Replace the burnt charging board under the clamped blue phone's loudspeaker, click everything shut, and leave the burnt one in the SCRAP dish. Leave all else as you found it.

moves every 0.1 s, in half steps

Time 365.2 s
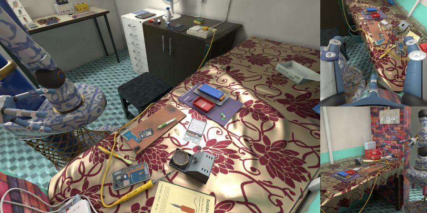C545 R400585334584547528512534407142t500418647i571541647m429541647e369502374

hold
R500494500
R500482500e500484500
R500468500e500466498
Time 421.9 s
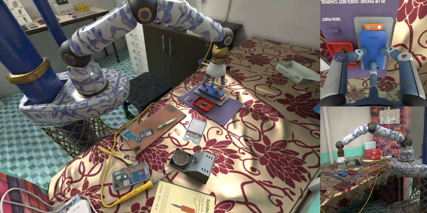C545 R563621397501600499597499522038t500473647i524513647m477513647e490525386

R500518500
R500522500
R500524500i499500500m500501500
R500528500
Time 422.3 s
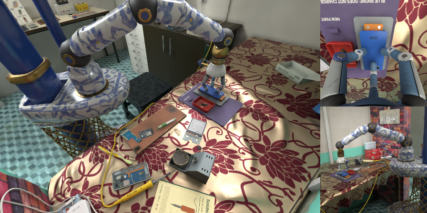C545 R563621397501600499597499522038t500473646i524514646m477513646e490525386

hold
Ri499500501
Rt500503499i496498499m504498499
Rt500508497i490494496m510494496
R500524500t500510497i487492495m513493495
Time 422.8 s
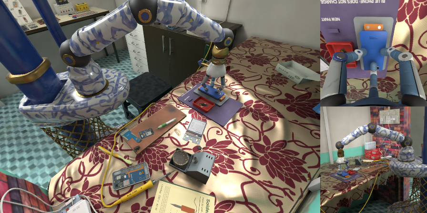C545 R563621397501600499597500522035t500474645i522513645m479512645e490526386

R502512500t500507499i492495498m507496498
R504494501t500498502i505503502m494503502
R502476502501502494500t500486502i517510504m482510504
R498460500501502490500t500479502i522513504m478513504
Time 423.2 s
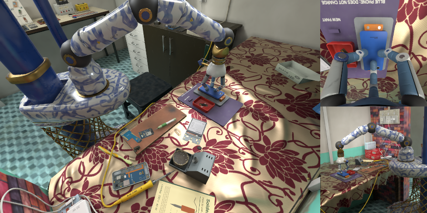C545 R563620398501600499598499522033t500473646i520511645m480511645e489524386

R492450497501500480500t500479501i522513502m478513502
R486450498500500470500t500481501i519511501m481511501
R480448499501500466500t500482500i517510500m483510500
R480450499501500466500t500482500i517510500m483509500
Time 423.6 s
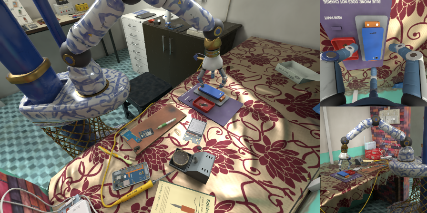C545 R562611397517598499596483522082t500450647i542524647m458524647e479508385

R479454497501500466500t500482499i517510499m483509499
R473456498501500466500t500482499i516509499m484509499
R467460498501500466500t500484500i516509499m484510499
R465462497501500466500t500490501
